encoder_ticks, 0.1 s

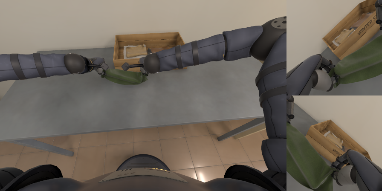R joints 102 19 -116 103 44 -61 97, 583 0 111, 17 3 -99, 98 14 17, 0, tips 14 48 121, 22 58 126, 4 55 125, -12 50 122, -27 52 109. L joints 104 55 -119 114 41 -48 77, 580 218 112, 17 -3 -99, -98 12 -17, 0, tips 18 -46 121, 22 -61 125, 4 -58 125, -13 -54 122, -28 -56 110. Torso joints 652. Base. Head 0 55. Camera 123 0 552, 57 0 -82, 0 -100 0
3206,2260,729,3221,2552,1352,3152,0,14,48,121,22,58,126,4,55,125,-12,50,122,-27,52,109,3227,2670,691,3344,2513,1504,2929,0,18,-46,121,22,-61,125,4,-58,125,-13,-54,122,-28,-56,110,652,0,0,2048,2049,2674

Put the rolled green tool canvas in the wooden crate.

3226,2302,731,3248,2554,1367,3125,0,18,65,112,20,41,119,5,48,122,-12,50,122,-27,52,109,3235,2645,710,3357,2520,1466,2949,0,18,-62,113,20,-45,119,4,-53,122,-13,-54,122,-28,-56,110,652,0,0,2048,2049,2675
